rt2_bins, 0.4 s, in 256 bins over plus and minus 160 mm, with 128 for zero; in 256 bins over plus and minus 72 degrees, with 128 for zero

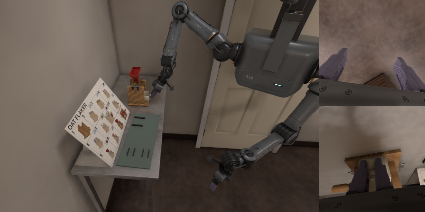R 218 -625 905, 23 -41 -88, 87 50 0, 17. L 460 -9 715, 2 -4 -100, -95 30 -3, 94. Base. Camera 1033 -8 1623, -64 -44 -63, -57 82 0

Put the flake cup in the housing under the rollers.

0 140 108 128 128 128 129 228 128 128 128 128 128 128 0 128 128 128
